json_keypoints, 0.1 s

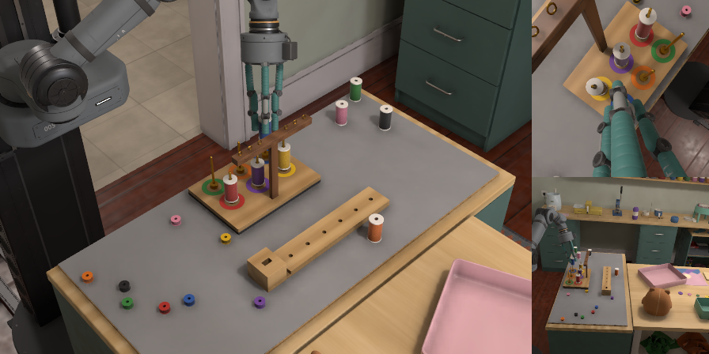R 403 351 126, 35 -32 -88, -21 -94 26, 33. Camera 1376 -485 1136, -56 48 -67, 66 75 -2
{"arm": {"points": [361.3, 389.2, 231.9, 408.9, 375.7, 119.4, 397.7, 325.6, 133.2]}}

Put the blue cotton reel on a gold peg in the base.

{"arm": {"points": [361.4, 388.8, 206.1, 408.3, 373.5, 94.0, 398.2, 327.7, 106.6]}}
